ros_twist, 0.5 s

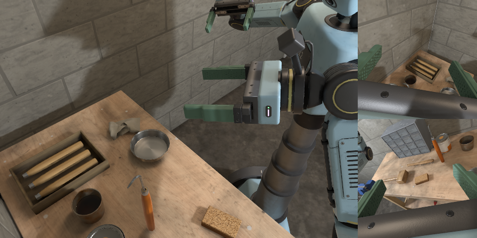R 323 -76 451, 26 91 -33, 89 -36 -28, 110. L 406 380 575, 95 -21 -22, -24 -96 -13, 110. Camera 423 739 873, 4 -70 -71, -100 -5 0

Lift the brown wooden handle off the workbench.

right_twist: {linear: {x: 0.000, y: 0.000, z: 0.000}, angular: {x: 0.00, y: 0.00, z: 0.00}}
right_gripper: {position: 0.110}
left_twist: {linear: {x: 0.070, y: 0.080, z: -0.206}, angular: {x: -0.06, y: 0.04, z: 0.11}}
left_gripper: {position: 0.110}
